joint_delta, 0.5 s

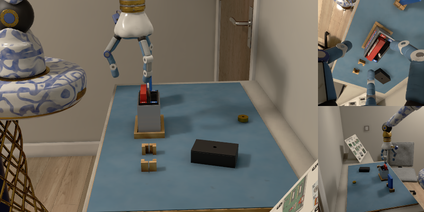R joints -24 19 -43 115 18 52 -46, 447 -85 167, 0 1 -100, 96 29 1, 83, tips 0 -50 146, 43 25 147, -43 25 147. Torso joints 571. Camera 777 -1006 471, -26 89 -38, 96 28 -2

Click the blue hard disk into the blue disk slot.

R362430507567443476668512t500494500i506503500m495503500
